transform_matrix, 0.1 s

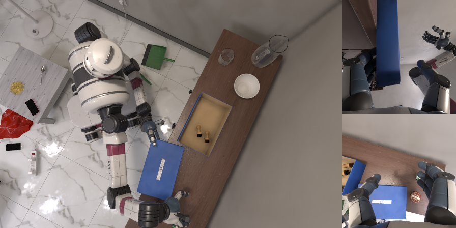R 381 -693 1104, 49 -37 -79, -45 -89 13, 84, tips 0 -52 145, 23 50 147, 0 50 147, -23 51 146. L 320 -408 841, 3 -98 18, -1 18 98, 84, tips 0 52 145, 23 -50 147, 0 -50 147, -23 -50 147. Camera 420 -374 1964, 4 10 -99, 95 -32 0
right matrix: 0.746 -0.446 0.494 0.381 -0.285 -0.885 -0.368 -0.693 0.601 0.134 -0.788 1.104; gripper: 0.084; thumb: 0.000 -0.052 0.145; index: 0.023 0.050 0.147; middle: 0.000 0.050 0.147; ring: -0.023 0.051 0.146
left matrix: 1.000 -0.005 0.030 0.320 0.030 0.175 -0.984 -0.408 0.000 0.985 0.175 0.841; gripper: 0.084; thumb: 0.000 0.052 0.145; index: 0.023 -0.050 0.147; middle: 0.000 -0.050 0.147; ring: -0.023 -0.050 0.147

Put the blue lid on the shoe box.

right matrix: 0.746 -0.446 0.494 0.381 -0.285 -0.885 -0.368 -0.693 0.602 0.134 -0.787 1.104
left matrix: 1.000 -0.005 0.030 0.320 0.030 0.175 -0.984 -0.408 0.000 0.985 0.175 0.840; gripper: 0.078; thumb: 0.000 0.044 0.145; index: 0.023 -0.043 0.147; middle: 0.000 -0.046 0.147; ring: -0.023 -0.043 0.147
